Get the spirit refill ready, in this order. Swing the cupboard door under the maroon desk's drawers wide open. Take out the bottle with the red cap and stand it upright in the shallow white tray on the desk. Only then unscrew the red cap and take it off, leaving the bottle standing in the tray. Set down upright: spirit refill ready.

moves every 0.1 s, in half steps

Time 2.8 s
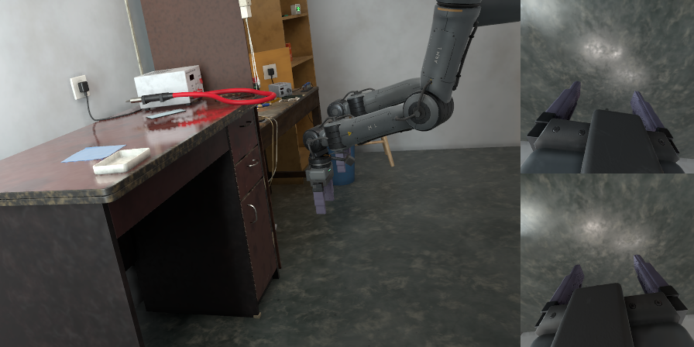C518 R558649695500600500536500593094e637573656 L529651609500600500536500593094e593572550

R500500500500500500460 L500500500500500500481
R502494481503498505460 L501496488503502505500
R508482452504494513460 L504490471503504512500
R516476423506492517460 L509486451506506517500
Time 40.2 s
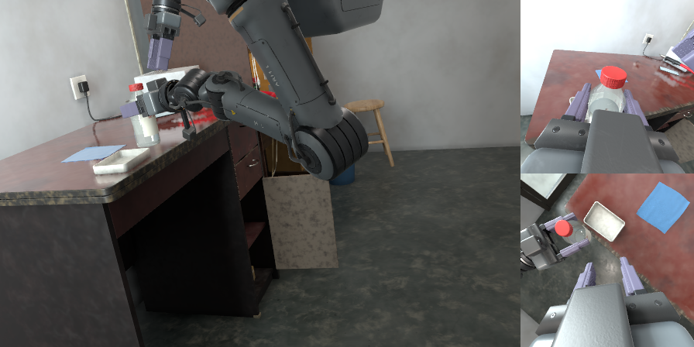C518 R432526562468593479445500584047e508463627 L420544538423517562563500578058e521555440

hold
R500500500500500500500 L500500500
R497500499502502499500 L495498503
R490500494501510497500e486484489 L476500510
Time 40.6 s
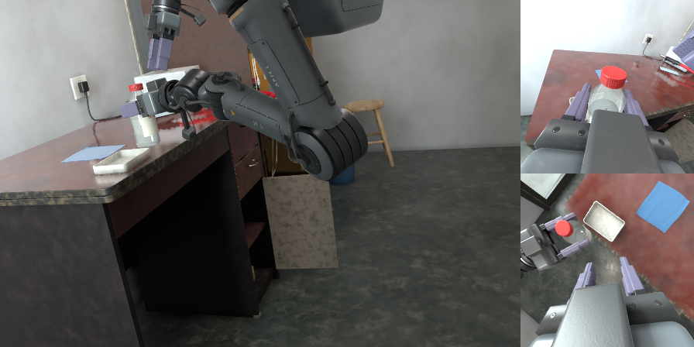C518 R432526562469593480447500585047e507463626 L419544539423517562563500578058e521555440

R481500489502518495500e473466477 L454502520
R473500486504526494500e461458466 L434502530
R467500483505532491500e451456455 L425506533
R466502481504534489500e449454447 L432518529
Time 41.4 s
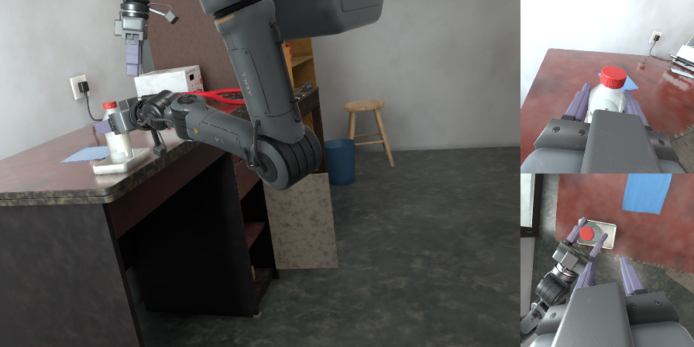C518 R419527554477597498492500600047e489446606 L400554548423517562563500578058e503560450

R470502479502534490500e461476439 L500520500
R468500480500534491500e464484440 L500510500
R468500480500534491500 L500504500499500498515
R469502477499534489500e465502442
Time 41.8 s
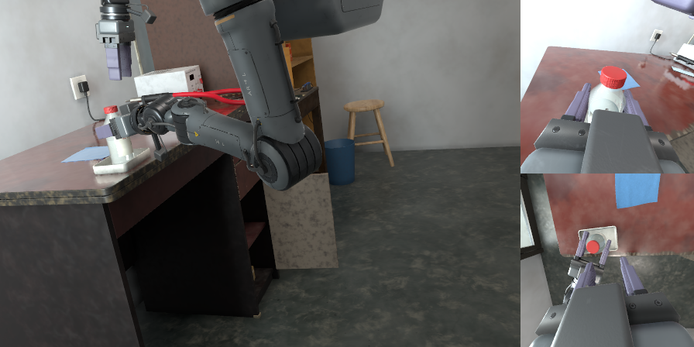C518 R411527550485599503518500598047e480443593 L399556548423518562563500578058e503560449

R468502476497534490500e469494437
R470504479497534490500e471500441
R473510482497534490500e472514447
R480522483496534491500e473526460
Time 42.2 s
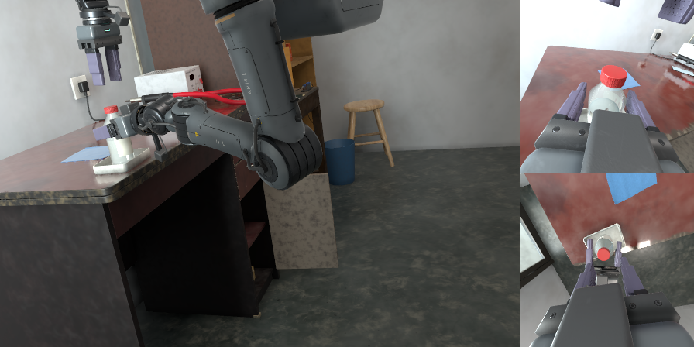C518 R405529545494600503544500590047e473444580 L400556548423518562563500578073e504560449

R488532488495530489500e480532472
R495536494494524492500
R498532496495518494500
R500518500
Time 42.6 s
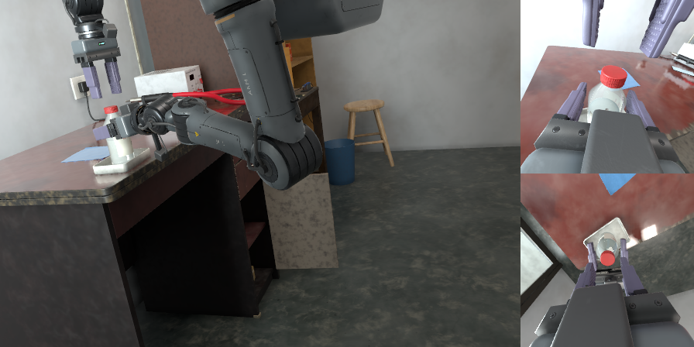C518 R404536544500600500558500581047e469451575 L400556548423518562563500578073e504560449

R500506500
R500500500500500500500
hold
R500502500 L500500500500500500493
R500512500 L496502502
R501526502 L493506504
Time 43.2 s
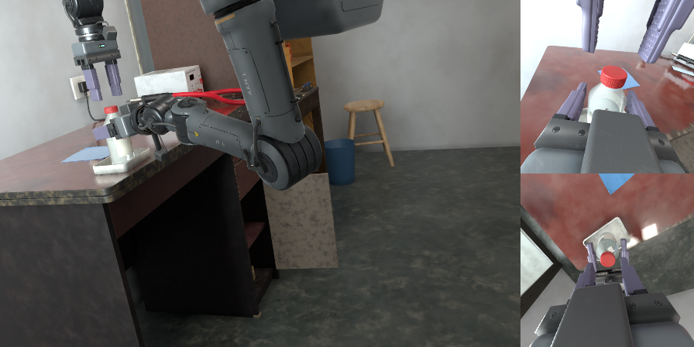C518 R404537544500600500558500581047e469452575 L399556548423518562563500578073e503560450

R501532502501502502500 L493504504
R500532500501502502460 L498500501500500500493
R502524499500500500460 L500500500500500500493
R500516500500500500460 L500502500500500500493
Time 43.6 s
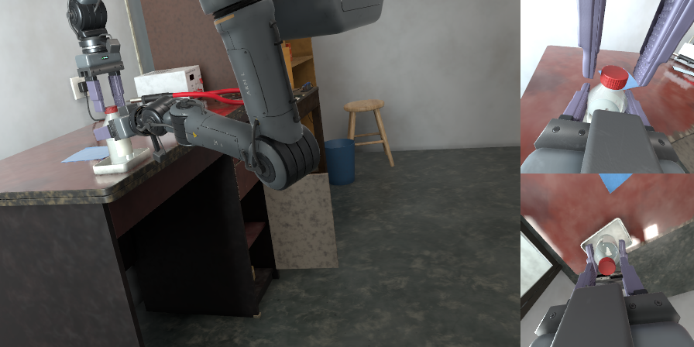C518 R404543544500600500559500581046e468456576 L398557548423518562563500578061e503560450

R500508500500500500460
R500502500500500500468 L500502500
L500502500498500501493
L500502500498500501504
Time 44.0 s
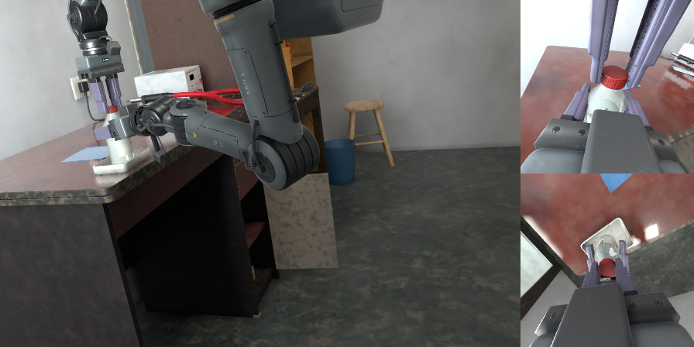C518 R404544544500600500559500581030e468457577 L398557548423518562563500578060e502560450

hold
hold
R501502502502480499500
R501502502502456499500
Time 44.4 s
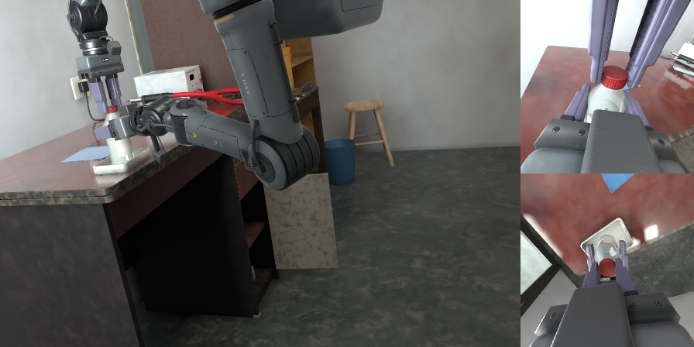C518 R404544544500600500555500583030e468456576 L398557548423518561562500579059e503560450

R501502502500426500500e503480492
R501502502500402500500
R503502501502392499500e505468484
R503502501502392499500
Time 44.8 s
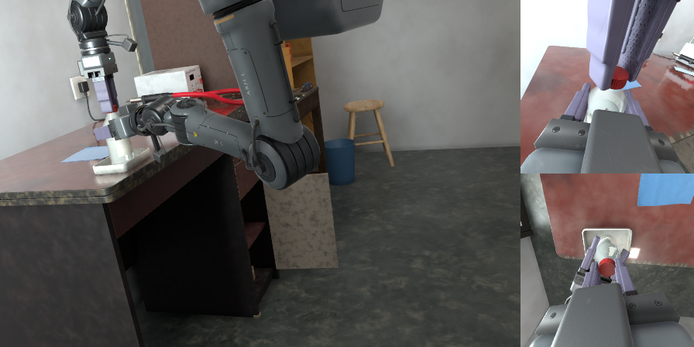C518 R404544544500600500504500600030e469451574 L398557548423518561562500578059e503560450

R503502501502394499500 L502502499500502500500
R503502501502396499500 L502502499500504500500
R503502501502396499500 L503502501500506500500
R501502502502396499500e503490492 L503502501500506500500
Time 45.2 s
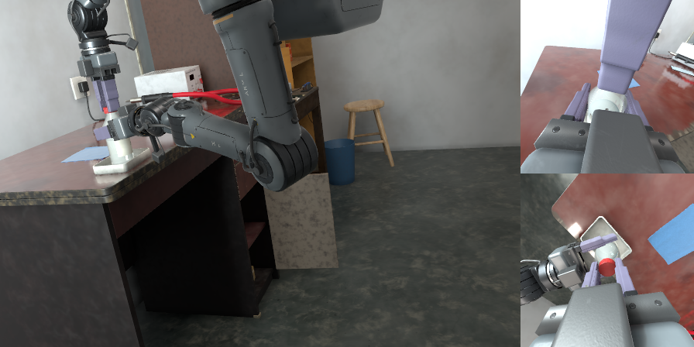C518 R404544544500600500424500564030e470446571 L398557548425518564565500576059e502560449

R501502502500396500500e501496497 L503502501500508500500
R501502502500396500500e500500500 L503502501498512501500
R501502502502396499500e500502500 L503502501498514501500
R503502501502396499500e500502500 L504502500500514500500
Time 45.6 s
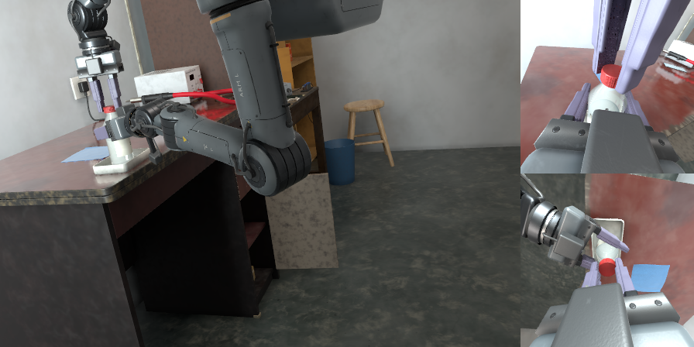C518 R404544544500600500400500491030e470446571 L399557549430518569570500571059e498561445

R503502501500396500500e500500500 L504500500500514500500
R503502501500396500500e500498500 L504502500498516501500
R501502502500396500500e499498498 L503500501500516500500
R500502500500396500500e499500498 L503502501500516500500
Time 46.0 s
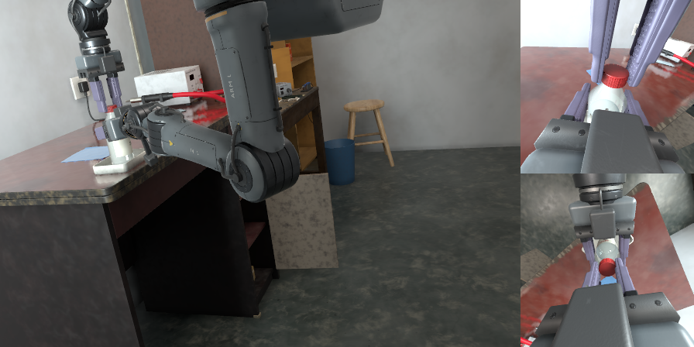C518 R404544544500600500437500422030e470445571 L399557549438518577578500563059e493561440

R501502502502396499500e500502500 L504500500500516500500
R503502501500396500500e500500500 L504500500498518501500
R503502501500396500500e500500500 L504500500498518501500
R500502500500396500500e499500498 L504502500500516500500
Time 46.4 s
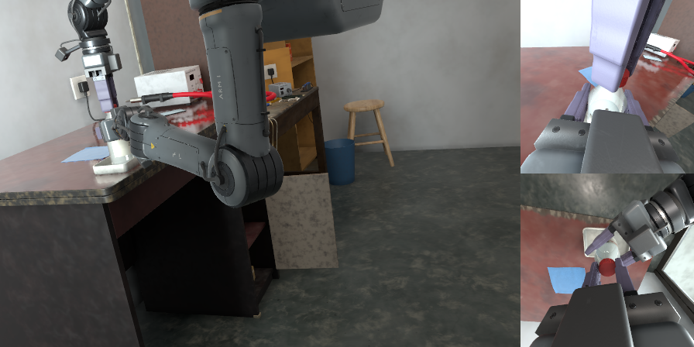C518 R404543544500600500512500401030e470445571 L400557550449518584585500552059e486561436

R502502499500396500500e499500498 L504502500500514500500
R502502499500396500500e498504501 L504502500498514501500
R502502499500396500500e498504501 L504502498498514501500
R502502499500396500500e499500498 L504502498500512500500
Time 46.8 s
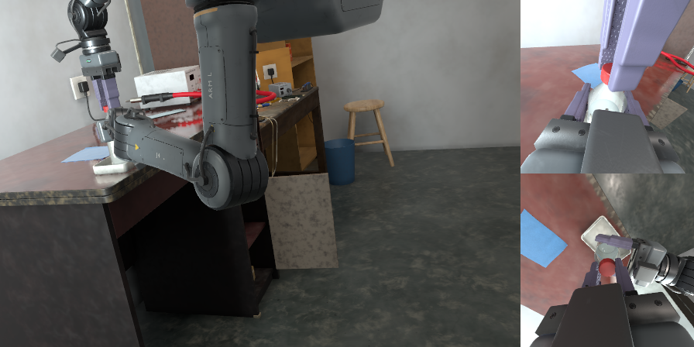C518 R404543544500600500579500439030e470445571 L401557550458518589590500543059e480560433

R502502499500396500500e501496497 L504502498500510500500
R503502501500396500500e499500498 L502502499498508501500
R500502500500396500500 L502502499500506500500
R502502499500396500500 L501502497500504500500
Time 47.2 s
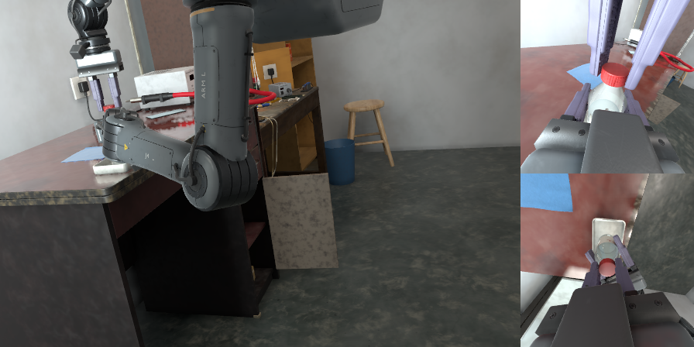C518 R404543544500600500599500515030e471444570 L401557550463518591593500537059e477560431

R502502499502396499500
R503502501502398499500
R503502501500410500500
R500502500500422500500e507478474
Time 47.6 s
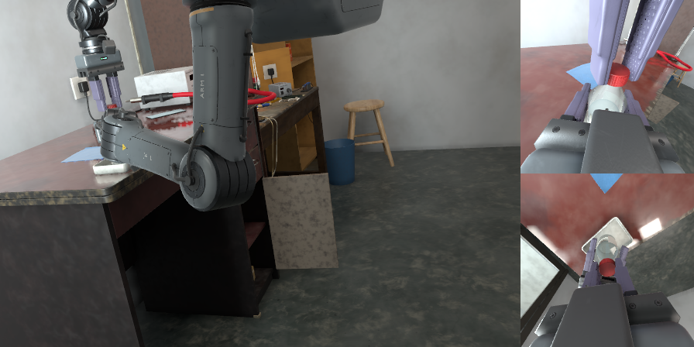C518 R404543544499600500562500578030e472438565 L401557550464518592593500537059e476560431

R502498499502434499500
R503490501502464499500
R501484502499490498500
R501488502 L500502500
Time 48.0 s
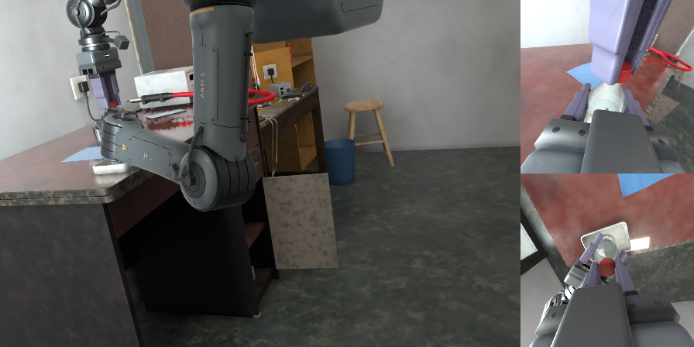C518 R404541544500600500535500594030e474434559 L401557550464518592593500537059e476560431

hold
hold
hold
hold
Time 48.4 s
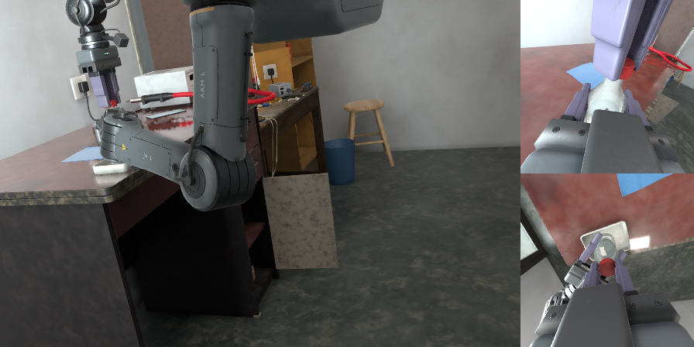C518 R404541544500600500535500594030e474433560 L401557550464517592593500537059e476560431

hold
R498500501
hold
hold
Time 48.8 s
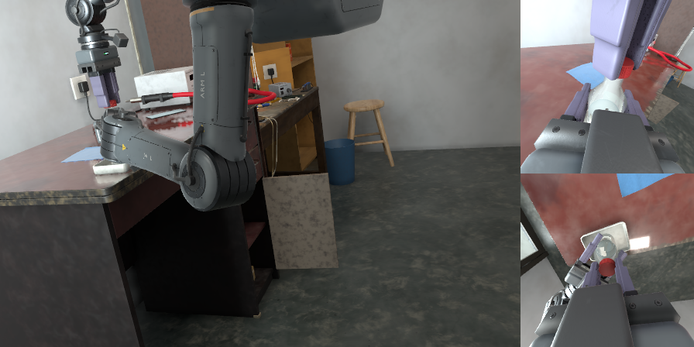C518 R404541544500600500535500593030e474434560 L401557550464517592593500537059e476560431

R501484502501504502500
R502470508501510502500
R507476528500518500500
R515492548500524500500 L501502502498500501523
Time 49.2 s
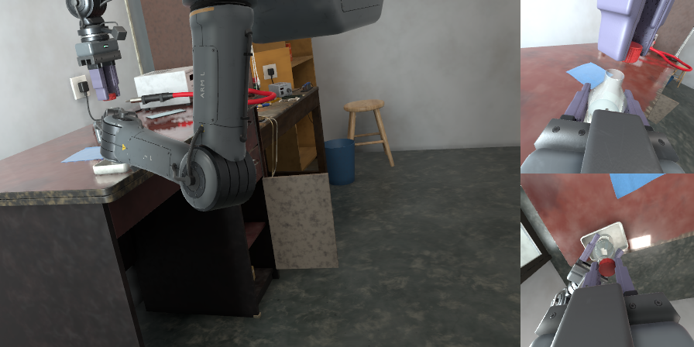C518 R404537546499600500540500591030e476431562 L401557550464517592593500537059e476560431

R518498565500528500500
R520502573500532500500
R521504574500534500500
R522508572500534500500
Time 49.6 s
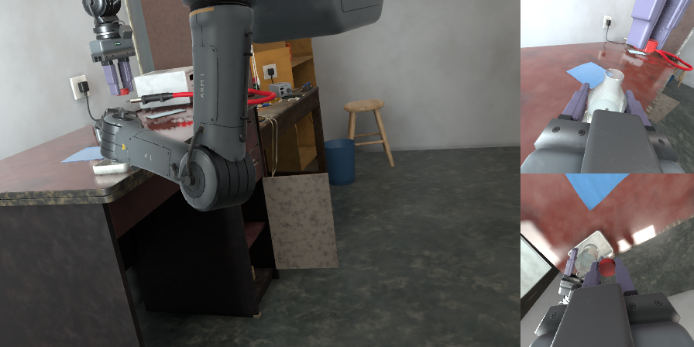C518 R409537562499600500563500578030e479429572 L401557550464518591593500537071e476560431

R520520568500534500500 L500498500
R517538561500534500500 L501498497
R510564544500530500500e488542544 L505496484
R507586528500526500500e479564544 L513494467
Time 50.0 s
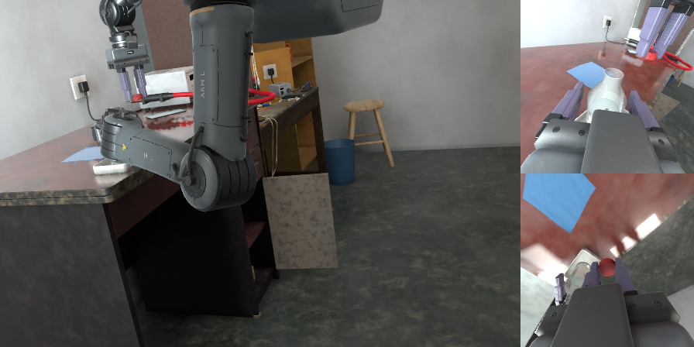C518 R412543575499600500579500561030e480434583 L402557550464518591593500537082e477559430

R505594515500524500500e477580545 L521492447
R504594509500522500500e479586539 L526488434
R502584508500518500500e484580530 L528482426
R501572506501514502500e487566520 L530480425
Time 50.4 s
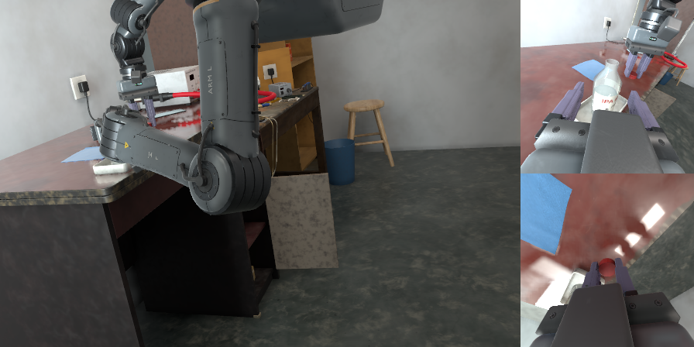C518 R413566578500600500589500545030e475452591 L407554535464518591593500537082e483557417

R500560504501508502500 L526480438
R501548502500504500500 L518484455
R498530501 L509492478
R498518501 L502498495
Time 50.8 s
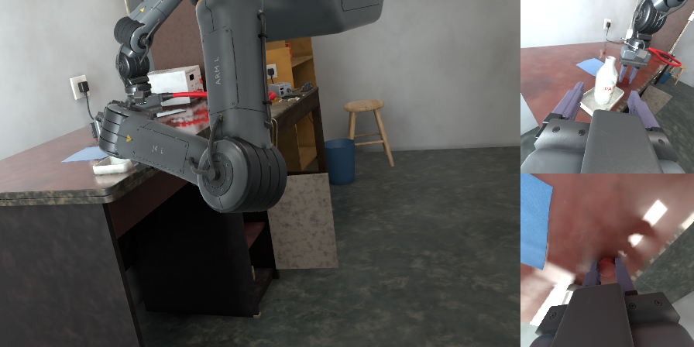C518 R413576579500600500591500541030e473460592 L412551525464518591593500537082e488553408

R499510503
hold
hold
R502500499500500500518
hold
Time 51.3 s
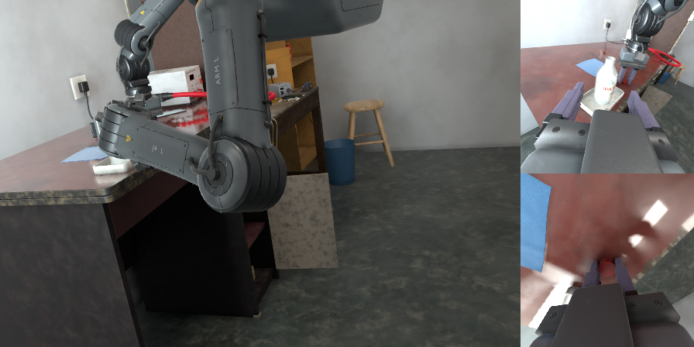C518 R413578579500600500591500541030e473461592 L411550525464518591593500537082e488553408

hold
hold
hold
hold
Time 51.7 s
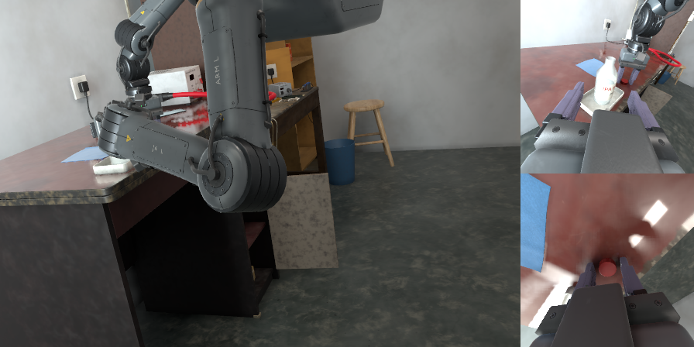C518 R414578579500600500591500541048e473461592 L411550525464518591593500537082e488553408

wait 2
R499498498
R499484498
R500468500
R500448504
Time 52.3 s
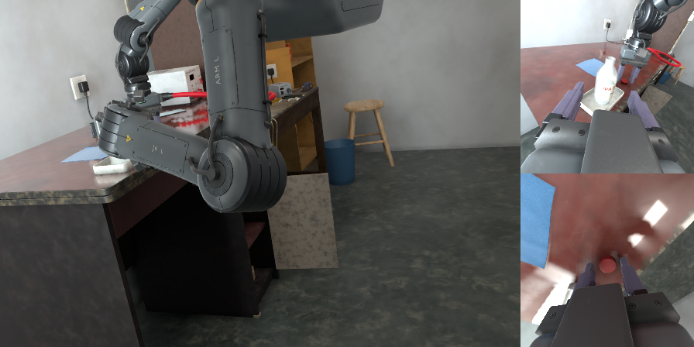C518 R413574579500600500591500541048e474459592 L411550525464518591593500537082e488553408

R501434506 L500500500
R503422510
R504420513
R503430514
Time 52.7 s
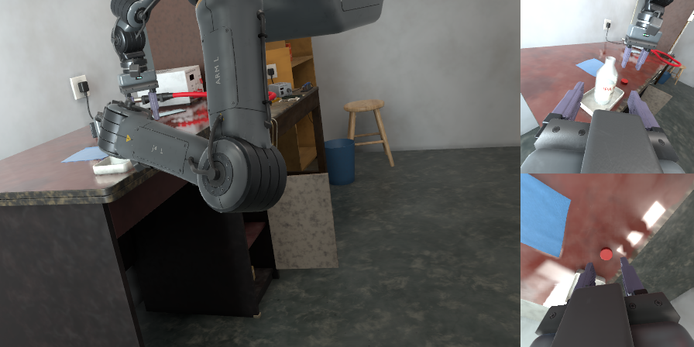C518 R414558581499600500591500541048e478447594 L411550525464518591593500537082e488553408

R503444512
R503470505
R501492502
hold
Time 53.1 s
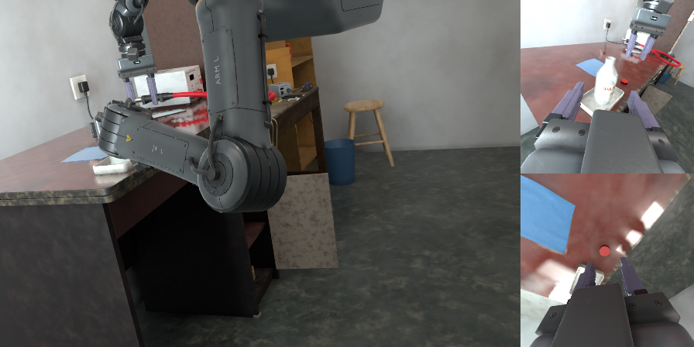C518 R414550583500600500591500541048e481443594 L411550525464518591593500537082e488553407

hold
hold
hold
hold
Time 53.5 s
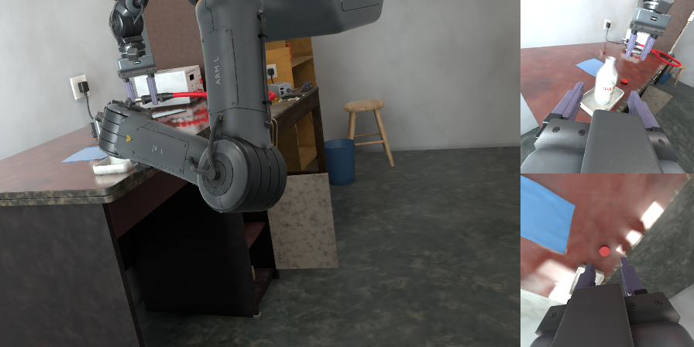C518 R414550583500600500591500541048e481443594 L411550525464518591593500537082e488553407

hold
hold
hold
hold
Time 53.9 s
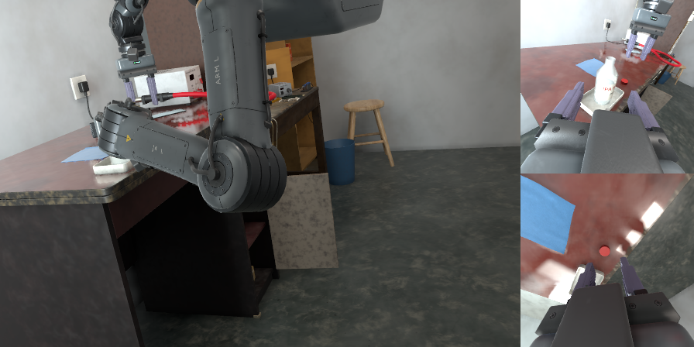C518 R414550583500600500591500541048e481443594 L411550525464518591593500537082e488553408

done
